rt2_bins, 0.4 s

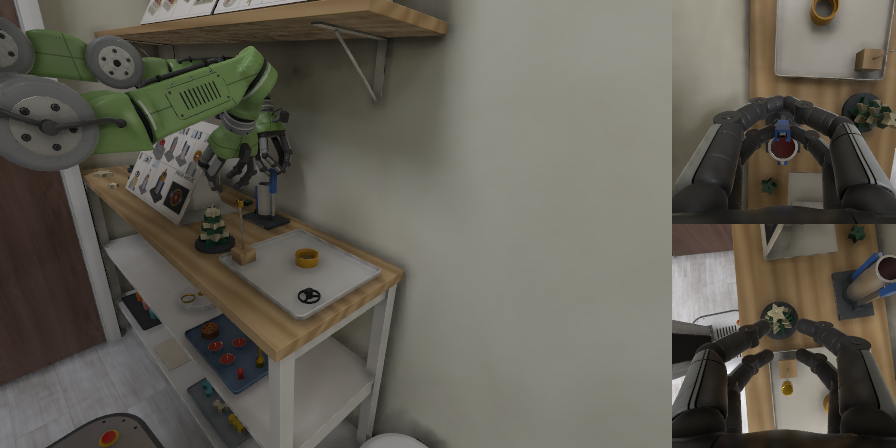R 438 -69 182, 9 50 -86, 99 -17 0, 25, tips 18 -21 147, 18 20 147, -18 20 147, -18 -20 146. L 624 -35 170, -2 -35 -93, -100 7 0, 0, tips 18 4 145, 18 -6 145, -18 -14 146, -18 12 146. Base. Camera 19 -691 403, 74 54 -40, 61 -79 7

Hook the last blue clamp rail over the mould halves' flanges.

0 128 128 128 128 128 128 204 128 128 128 128 128 128 128 128 128 128 128 128 128 130 112 120 128 134 255 128 128 128 128 128 128 128 128 128 128 128 128 128 128 128
